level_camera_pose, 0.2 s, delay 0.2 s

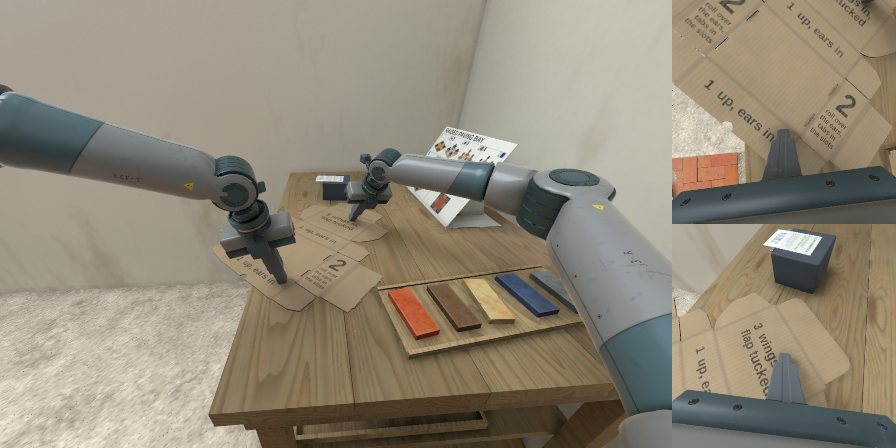R 56 370 731, -27 81 52, 95 14 28, 0. L -127 373 428, 14 96 25, 97 -18 15, 0. Base. Head -8 28. Camera 390, 0 48 88, 100 0 0
R514592433473581552595514528000 L468593357514596525597482515000 B500500500 E500500

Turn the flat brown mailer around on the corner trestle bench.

R492595441471576558595513530000 L471595355514596523597483516000 B500500501
